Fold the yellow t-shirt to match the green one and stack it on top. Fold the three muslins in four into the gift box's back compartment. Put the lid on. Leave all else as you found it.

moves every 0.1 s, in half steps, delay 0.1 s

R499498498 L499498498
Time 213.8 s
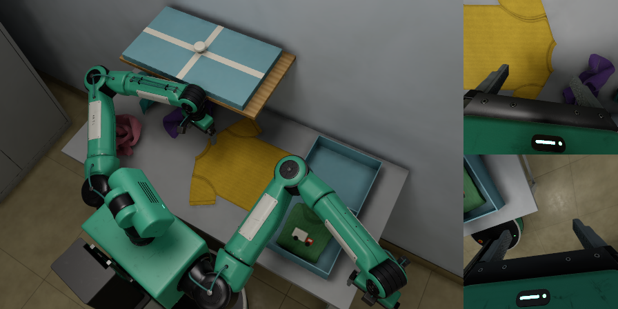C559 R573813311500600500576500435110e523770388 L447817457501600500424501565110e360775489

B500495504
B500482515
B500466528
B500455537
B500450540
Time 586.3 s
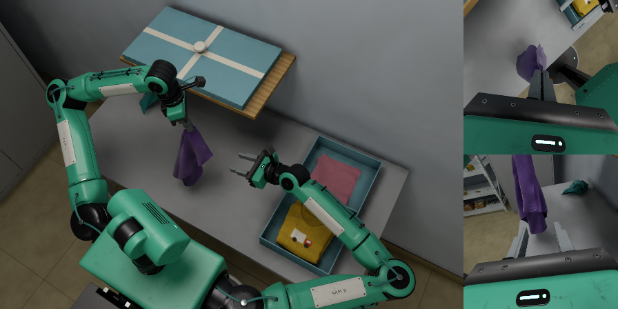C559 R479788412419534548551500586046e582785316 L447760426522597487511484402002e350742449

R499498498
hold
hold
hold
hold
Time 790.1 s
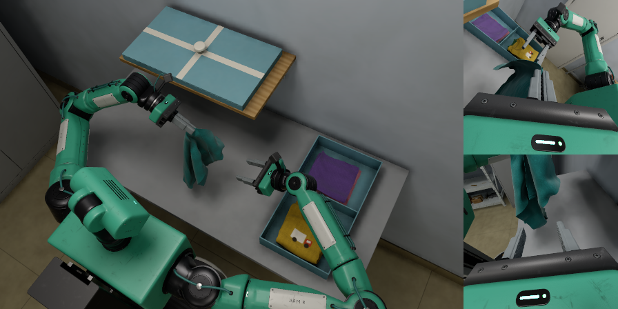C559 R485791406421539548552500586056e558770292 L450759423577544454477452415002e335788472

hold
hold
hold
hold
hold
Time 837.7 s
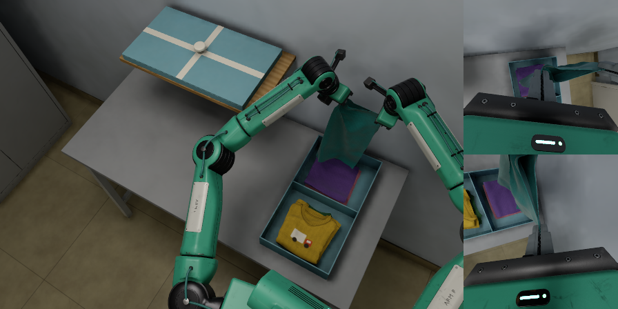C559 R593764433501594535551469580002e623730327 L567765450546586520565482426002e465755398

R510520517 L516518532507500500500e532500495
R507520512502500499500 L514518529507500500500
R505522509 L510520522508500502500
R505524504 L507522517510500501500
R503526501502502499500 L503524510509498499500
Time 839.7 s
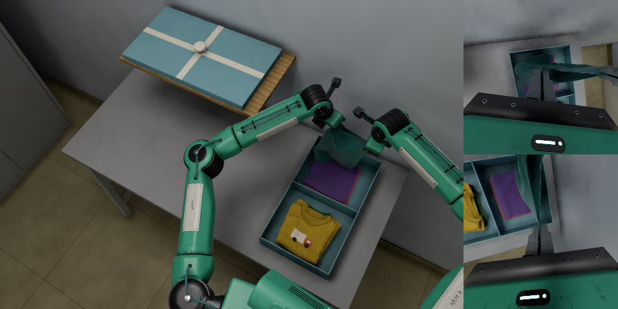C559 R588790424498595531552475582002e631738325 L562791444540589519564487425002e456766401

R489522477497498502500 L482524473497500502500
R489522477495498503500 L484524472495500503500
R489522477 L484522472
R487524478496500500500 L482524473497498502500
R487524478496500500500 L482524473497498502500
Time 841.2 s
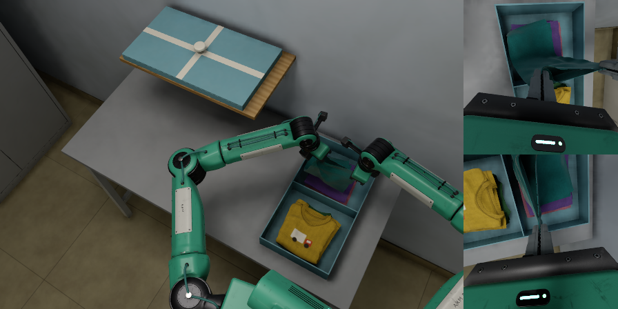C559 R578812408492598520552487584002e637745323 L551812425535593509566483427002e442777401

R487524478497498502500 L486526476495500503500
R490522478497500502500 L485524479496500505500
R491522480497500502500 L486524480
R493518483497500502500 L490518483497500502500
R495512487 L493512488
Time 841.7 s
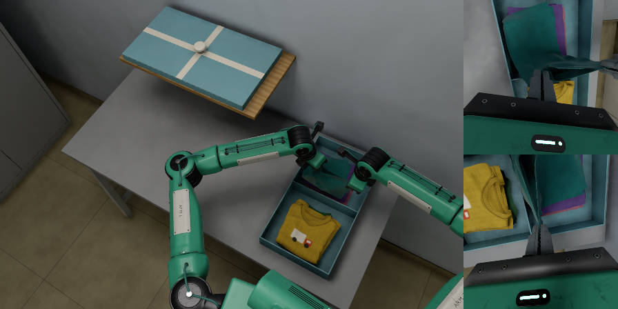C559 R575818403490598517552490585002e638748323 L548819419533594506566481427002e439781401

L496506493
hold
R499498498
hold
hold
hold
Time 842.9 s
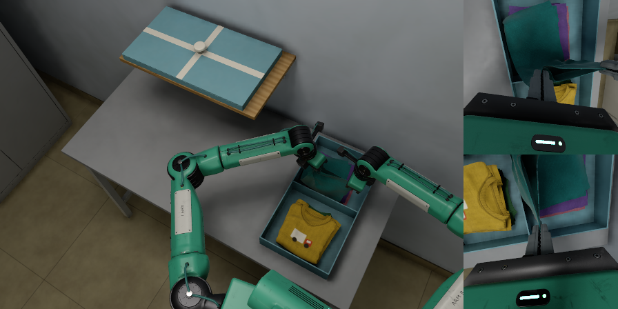C559 R576822406489598515550493586002e637751325 L549823422531595505567482428002e440782401

R510516524497496502500 L509516527502496503500
R511516526498496501500 L511516526502494503500
R508516525498496501500 L508516525501492502500
R508516525498496501500 L508516525501492502500
R509516527498496501500 L508516525501494502500
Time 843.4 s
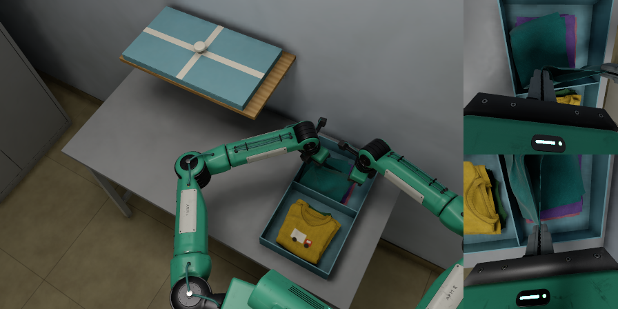C559 R578827414487598512547496588002e634756330 L551828430528596507571484431002e446783401

R511516526498496501500 L505518525502494503500
R510518524 L505518525504492502500
R509518523498498501500 L507518524503492501500
R507518524498496501500 L506520522501492502500
R508518525499496498500e475518521 L504522523502492503500
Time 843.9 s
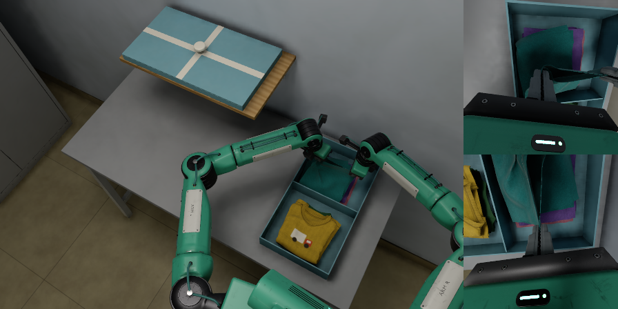C559 R581832421485599509545498590002e630762334 L554833437527596510575486435002e451785401

R507522524e474516522 L506522522504492502500
R506522522501498497500e475520521 L506524522503492501500
R508524521500496496500e472522523 L505524520501492502500
R508524521 L505524520502494503500
R507526519499498498500 L504524519504494502500
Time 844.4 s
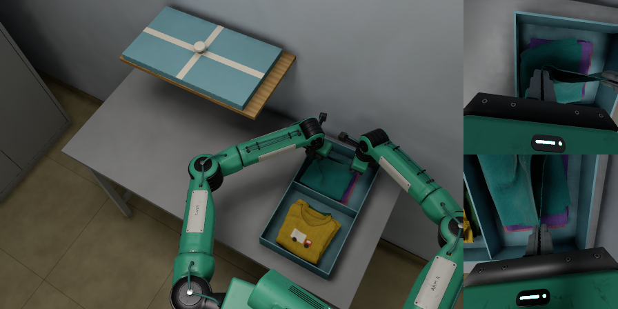C559 R583838428487599508541498591002e625766339 L556840444524596512580488441002e456787401

R506526518499498498500 L503524517503492501500
R505526516498498497500 L505522516501492502500
R505526516500498496500 L504520514501494502500
R505528513500498496500 L503518512501496502500
R503528510498498497500 L502516511501496502500
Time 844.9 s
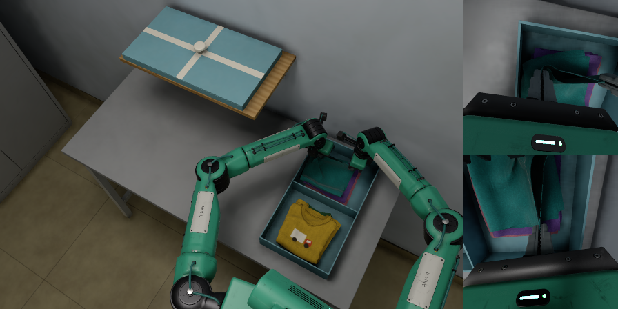C559 R584846434489599506540499592002e619772343 L557847449522596515583490445002e460790400

R502520508 L501512506500496500500
R500514504 L500508504500496500500
R501506502501500497500
hold
L499498498
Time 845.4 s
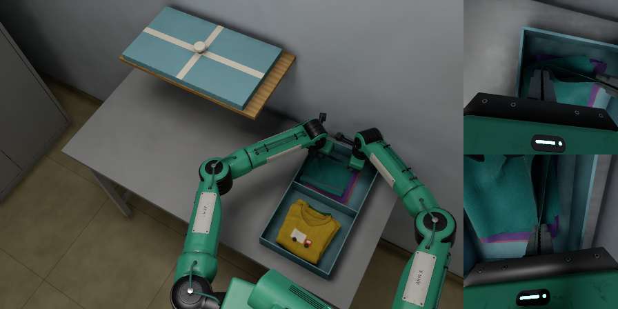C559 R585852436491599505539499592002e615776346 L558850451521597515585490448002e463792400

hold
R500498496500500500514 L499498498500500500514
hold
hold
hold
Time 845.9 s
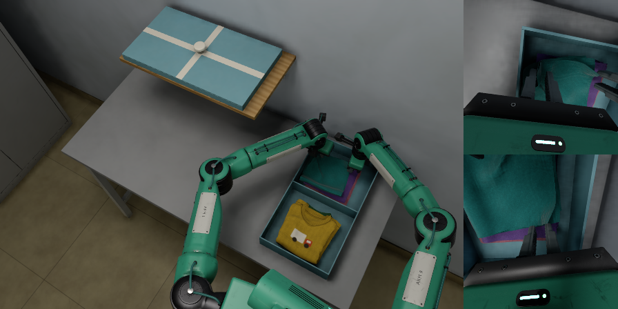C559 R585852436491599505539499592016e615776346 L558850451521597515585490448016e463792400

R499498498500500500514 L501498497500500500508
hold
R499498498500500500510
R503496501 L498496497
R504496502 L498492497
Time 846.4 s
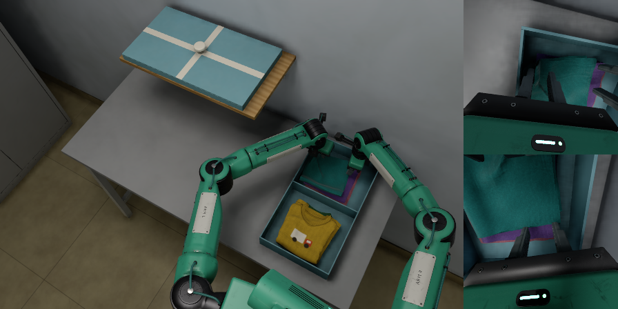C559 R585852437491599505539499592040e615776346 L558850451521597515585490448024e463792400

R503492505 L499488498
R503486505 L497482499500500500506e505488501
R503472505e485490506 L496470500e505492501
R503458501e489480504 L496458500502500499512e501484502
R501444495 L496450493e500472504
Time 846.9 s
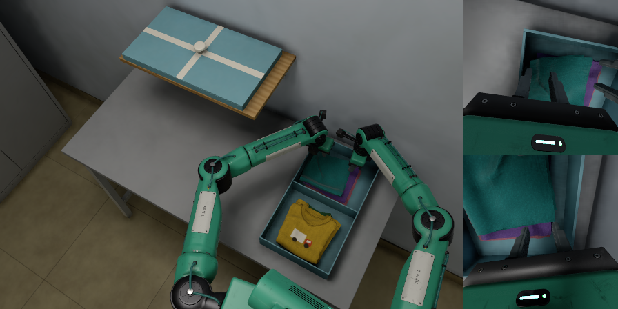C559 R586848439491599505539499592040e613775347 L557845451521597515585490448036e462790400

R502438487 L494442485
R500436477 L493440472
R498440464 L490440464
R493452456 L487454459
R488466456e526472480 L485466458
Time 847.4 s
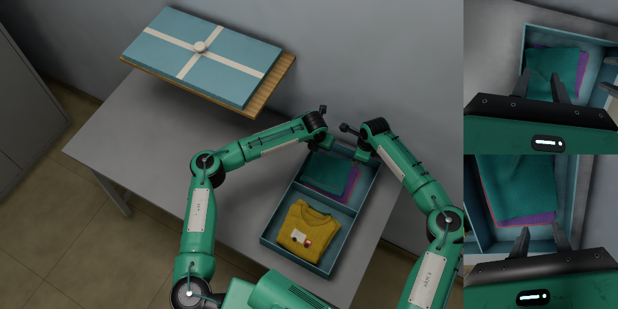C559 R586832433491599505539498592040e619765343 L555831445521596516585490448036e457782401

R492482470 L489482474
L497494490498500501500
L499500498
R500500500
hold
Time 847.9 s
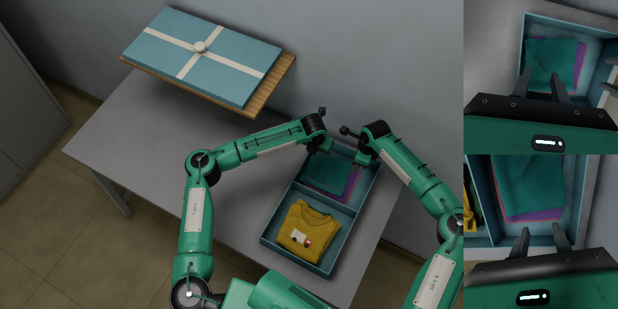C559 R585829428491599505539499592040e623761339 L553828441521597515585490448036e454780401

hold
R501496497 L501496497
R501496497 L501496497
hold
hold
R499494498 L499494498
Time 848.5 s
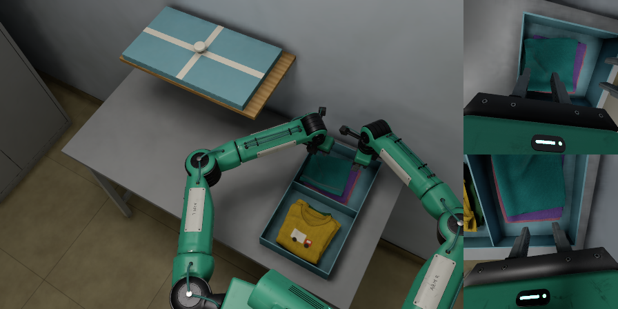C559 R585829428491599505539499592040e623761339 L554827441521597515585490448036e454780401

R499484498e494492506 L499484498e504486500
R501468497e494474506 L499468498e506470499
R501454497e495462503 L501454497e506456499
R500446496e495458503 L500446496e506456499
R498446497e493458504 L499444498e507456500
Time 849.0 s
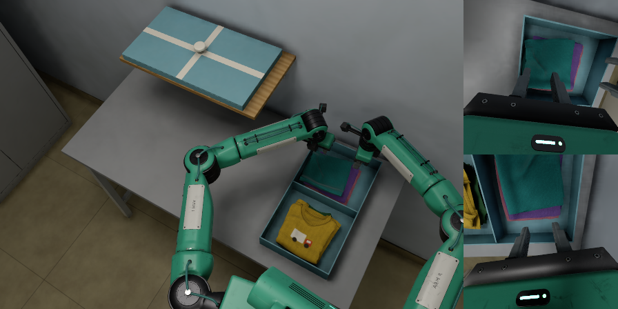C559 R585823428491599505539499592040e623755339 L554821441521597515585490448036e454774401

R499452498e493464504 L499452498e506460499
R499462498e494472506 L499462498e506466499
R499462498e494468506 L499462498e506466499
R501456497e494464506 L501456497e506460499
R500456496e494464506 L500458496e506462499
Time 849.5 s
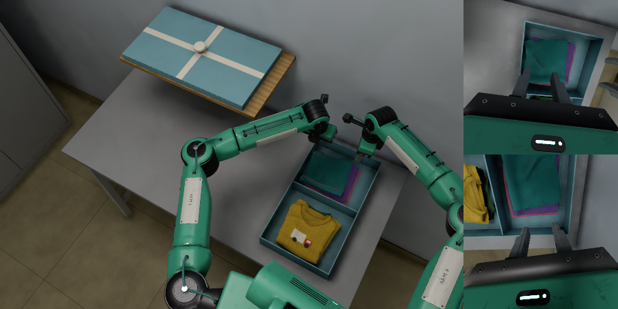C559 R585811428491599505539499592040e623743339 L553809441521597515585490448036e454763401

R500460496e494466506 L498460497e506464499
R499466498e494468506 L499466498e506466499
R499478498e494480506 L499478498e506474499
hold
L499498498
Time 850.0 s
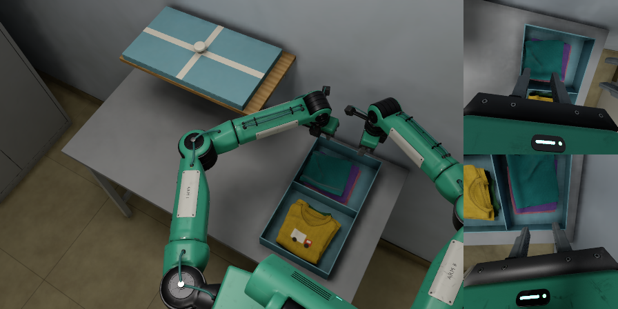C559 R585801428491599505539499592040e623733339 L554800441521597515585490448036e454753401

hold
hold
hold
R504498486 L495486484500494500500
R509500476501500502500 L487476470498488501503
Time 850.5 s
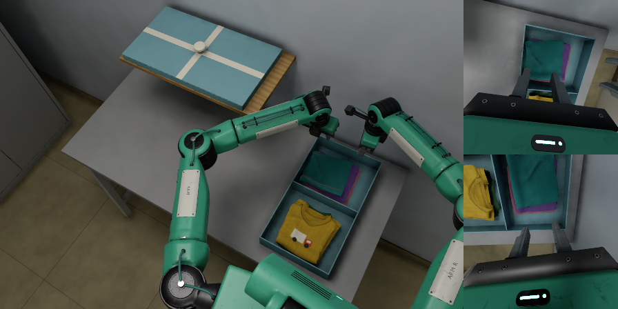C559 R585801428491599505539499592040e623733339 L554800441521597515585490448036e454752401

R517500465502500503500 L482462457496482500500
R520500456502500503500 L478454446494478501503
R522500450502498503500 L474448443492474502500
R525502451502498503500e540498465 L471446447491472501503
R527504452502500503500e541498460 L473444451491472501500
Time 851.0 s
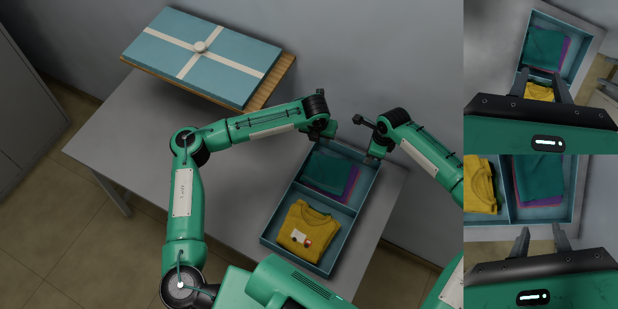C559 R589802419489599507539498592040e633733331 L548790430517597514593489464042e448748401

R529506451502500503500e541504460 L471442454492472502500
R530506452502500503500e539504459 L470438460492472502500
R532508451502500503500 L465434465495470503504
R532508451502498503500 L458430471495470503500
R532510451502498503500 L449428476495470503503e475464494
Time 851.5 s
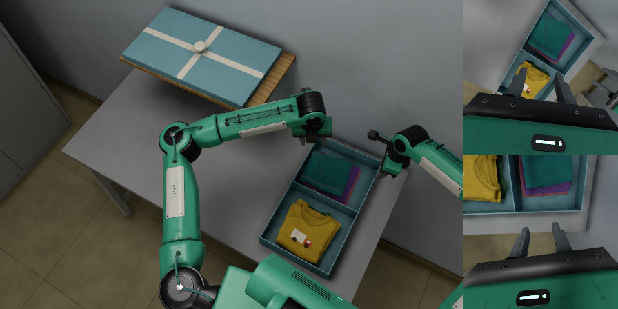C559 R597804406486599509539497592040e645732319 L540774419513598512599488491049e442740401

R533510453502500503500 L446428483495470503500e472460491
R534512455502500503500 L443430489495468503500e471458489
R534512455502498503500 L444438496495468503500e469450486
R534514455502498503500 L445444505495470503504e467448482
R533514458 L448452514497470502500e467448480
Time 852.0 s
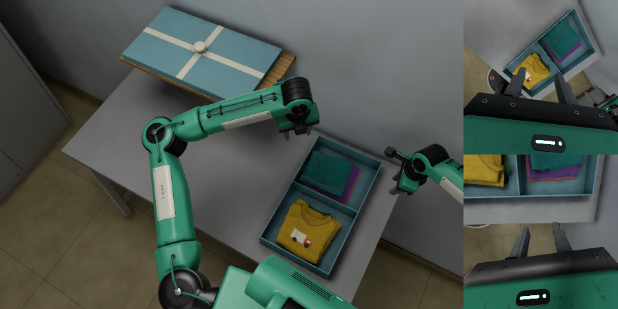C559 R607808394482598511537496593040e655735305 L526756415507599510597491521052e433729398

R531512459502500503500 L450460522497470499500e468460481
R531514459 L445462530498470497500e469476486
R531516459501498502500 L441466534499470498504e468490489
R531516461501498502500 L435468540499470498500e468496489
R529516462502500503500 L432472542499472498500e466490485
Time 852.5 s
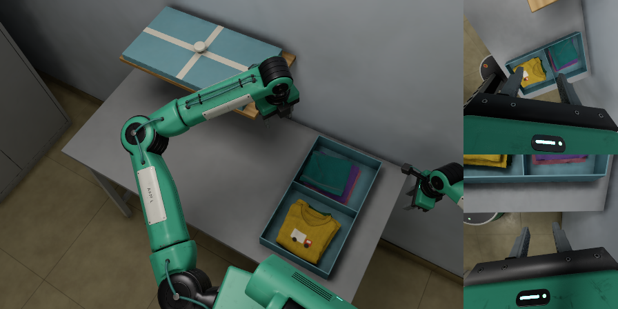C559 R616812383480597513537496593040e661738292 L512745422505599509587491548060e423719393

R531516461 L429474546498470497500e465488483
R529516462501498502500 L429478546498470497505e469494486
R527516468501498502500 L428484547499470498500
R525514471501500502500 L432490547499472498500
R523512472499500503500 L435496547499476498500
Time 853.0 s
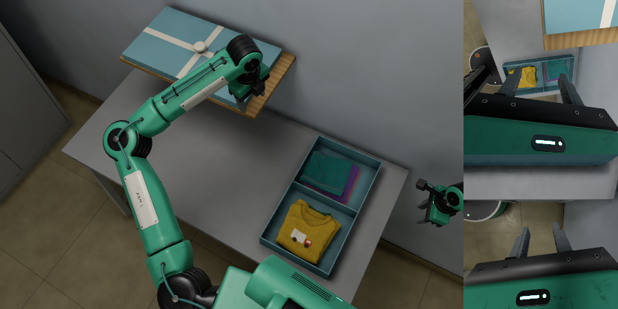C559 R624817374477596514536495593040e665741280 L494739435505599509571490570065e413718389

R522512471 L439498547500480500500
R522510473499500503500 L440498549500482500500e494500497
R520510475499498503500 L441498550500484500503
R520510475499498503500 L442498552500484500500
R519508477499500503500 L444500556500482500500
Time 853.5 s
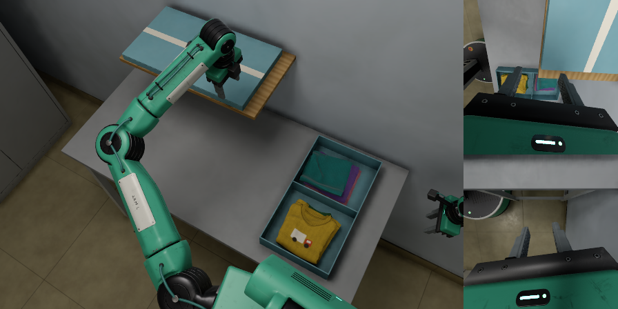C559 R630821367475596513536497593040e667744272 L477739449505600509556490582066e409719387

R517508478498500504500 L446500559500482500500
R516508479e500498493 L449500560500484500500
R515508482498500501500 L453500558500484500500
R514506485498500501500 L453500555500484500500
R509504488 L463500545500488500500
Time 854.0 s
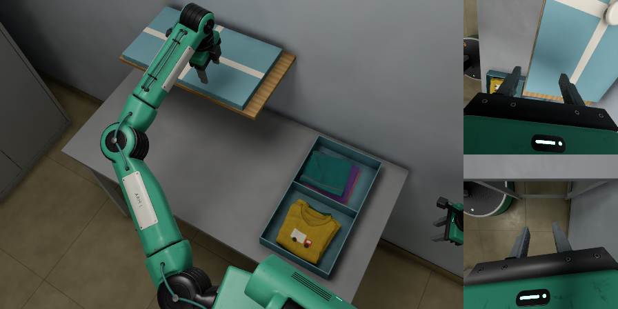C559 R635824361472595512535499594040e668745267 L463739466504600508542491590068e412720389

R507502492 L474498531501492502500e530490508
R501500495501500502500 L487498514501496502500
hold
hold
R499498498
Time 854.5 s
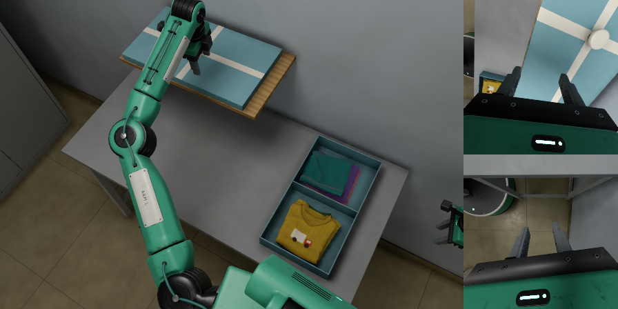C559 R637825360471595511535500594040e668746265 L457739473502600508535492593068e417718390

hold
hold
L499500498
R500500500
hold
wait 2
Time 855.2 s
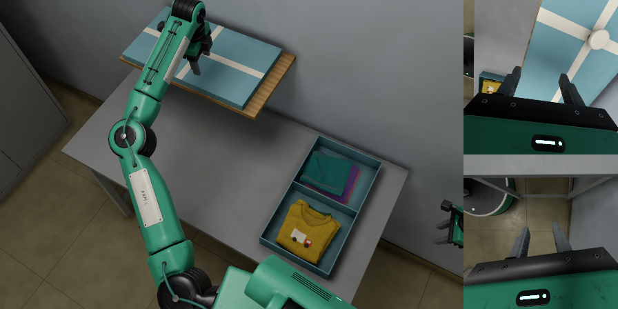C559 R637825360471595511535500594040e668746265 L457740474502600508536492593068e417718390

B500503498
B501513493
B503528487
R491496501499500498500 B504541480
B506551475
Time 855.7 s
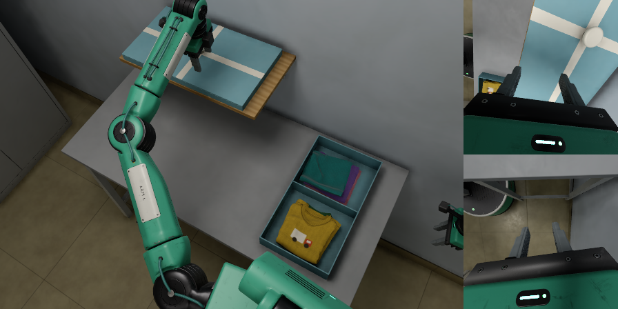C559 R633825359471595512538500593040e663746265 L457739477502600508538492592068e415718395

B506557472
B507560470
B506558471
B506553474
B505544478
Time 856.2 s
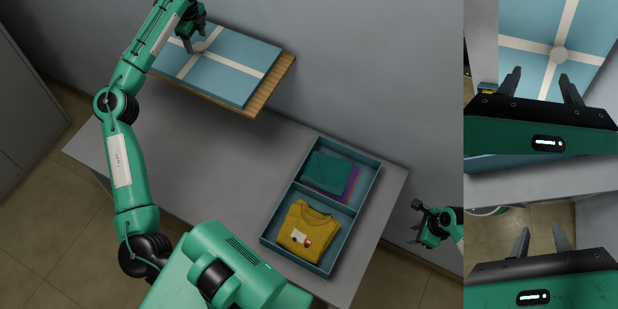C559 R614825360473595515547500588040e636746263 L452740497504600507548492588068e402718418

B504532484
B502519490
R506500494
hold
hold
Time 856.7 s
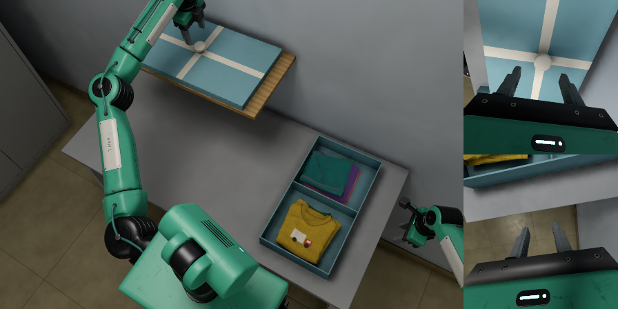C559 R608825361474595516551500586040e622746263 L451740505504600507551492585068e397718430

hold
hold
hold
hold
hold
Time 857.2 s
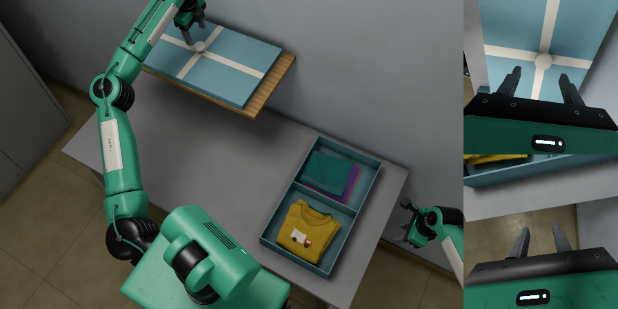C559 R608825361474595516551500586040e622746263 L451740505504600507551492585068e397718429

hold
hold
L498508501498500501500
L499518505497500502496
L501530509495500503500
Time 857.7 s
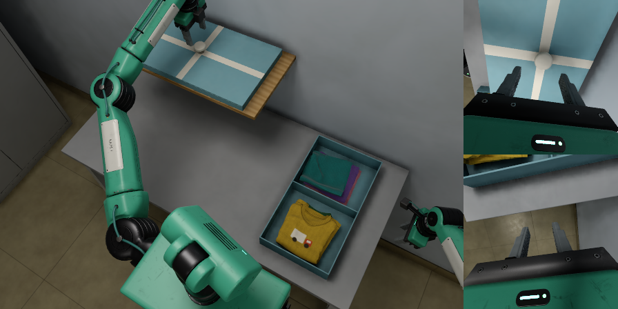C559 R608825361474595516551500586040e622746263 L451741505503600506551493586068e398719430

L502538508495500503494
L503546505495500503500
L499546503495500503500
L498546501
L500544500498500501497
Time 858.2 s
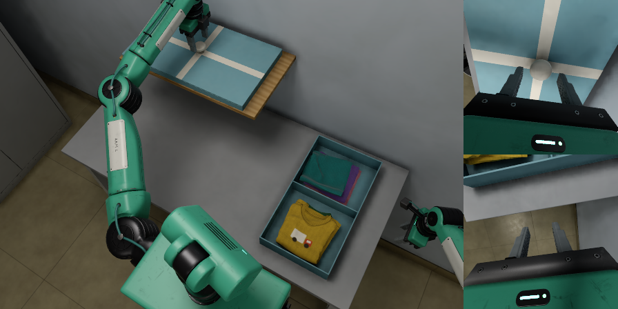C559 R608825361474595516551500586040e622746263 L452753507500600501551499586061e401723432

L499534498
L499524498498500501500
L499512498
hold
hold
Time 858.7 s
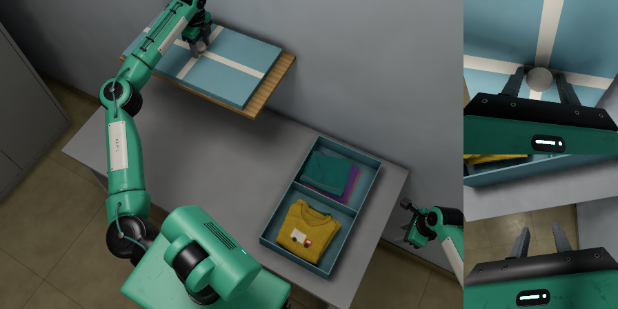C559 R608825361474595516551500586040e622746263 L452760507500600500552500586058e400728433

hold
hold
L498498497500500500486
hold
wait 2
L496498498500500500460
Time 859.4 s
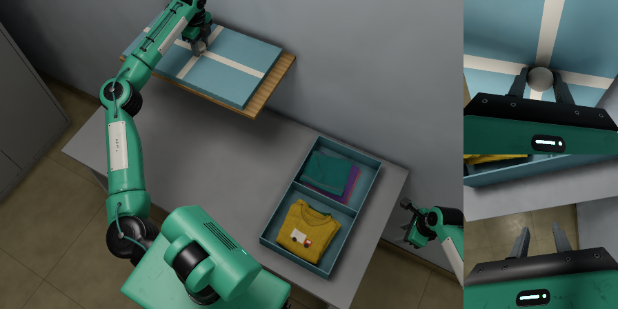C559 R608825361474595516551500586040e622746263 L452760507500600500552500586044e400728433

L496498498500500500460
L499498498500500500490
L499498498500500500490
L498498497500500500490
L498498497
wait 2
L498494497
L500490496
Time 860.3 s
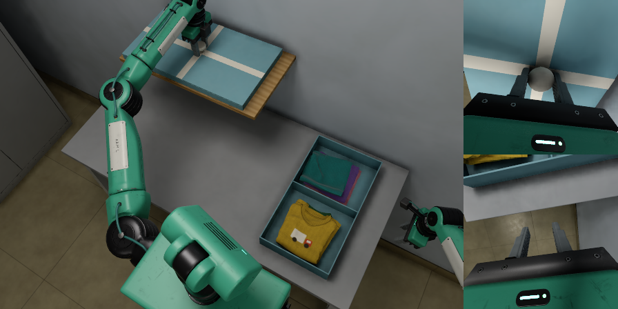C559 R608825361474595516551500586040e622746263 L452760507499600500552500586041e400728433

L500482496501500497500e508488498
L497478495
L496472493
L494468490
L492468486
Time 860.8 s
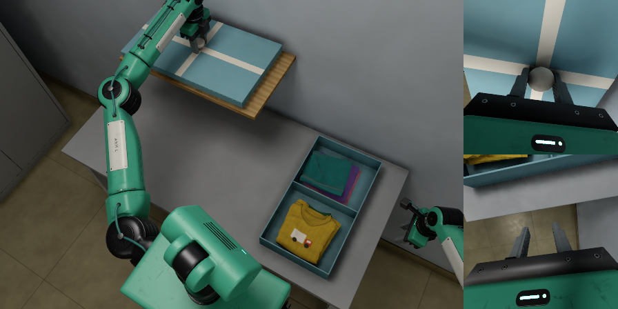C559 R608825361474595516551500586040e622746263 L452755507501600500551500586041e400725432

L492474486
L494484490
hold
hold
hold
